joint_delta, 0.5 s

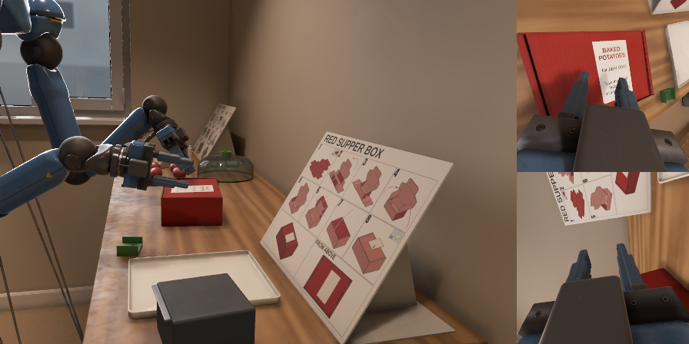R joints 13 -18 138 20 -42 72, 510 -262 171, 98 1 -17, -17 0 -98, 40. L joints -9 8 128 27 -99 8, 508 47 125, 44 -53 -73, -35 -85 40, 40. Torso joints 636. Base. Camera 527 -1199 359, 15 97 -19, 99 -14 4

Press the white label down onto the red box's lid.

R500500500499501501500 L627472553463567435500 B500500500
